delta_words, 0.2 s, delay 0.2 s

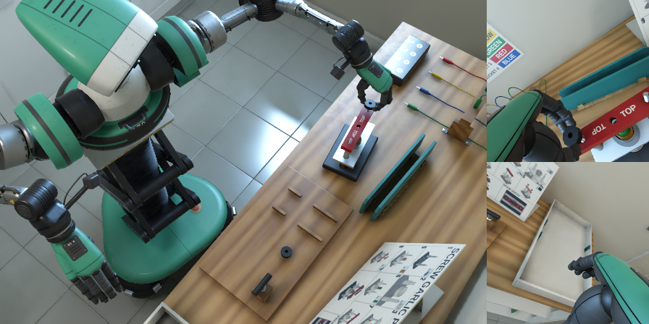R -319 1054 356, 0 100 0, 65 0 -76, 96, tips 15 -12 123, 21 106 124, 4 106 125, -13 107 122, -28 104 102. L 333 1161 864, 1 100 -1, -87 2 49, 21, tips 14 -27 124, 23 -64 125, 6 -62 125, -10 -43 56, -22 -42 51. Base. Camera 2223, -1 86 50, 100 2 0

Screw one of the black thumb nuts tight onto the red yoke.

R right 1 L right 3 close 15t500487497i499506498m499506498r500500500l500500500 B500500500
